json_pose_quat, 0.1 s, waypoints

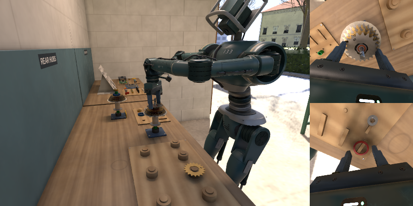R 383 -406 39, 0 0 -100, 71 -71 0, 56. L 474 -20 160, -4 6 -100, 65 76 2, 80. Base. Camera 682 866 453, -22 -93 -30, -97 24 -2
{"right": {"position": [0.383, -0.406, 0.039], "rotation": [0.002, 0.924, 0.381, 0.001], "gripper": 0.056}, "left": {"position": [0.474, -0.020, 0.160], "rotation": [0.032, -0.346, -0.937, -0.022], "gripper": 0.080}, "base": [0.000, 0.000, 0.000]}

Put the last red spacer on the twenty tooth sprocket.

{"right": {"position": [0.383, -0.405, 0.030], "rotation": [0.002, 0.924, 0.382, 0.004]}, "left": {"position": [0.473, -0.020, 0.154], "gripper": 0.070}}
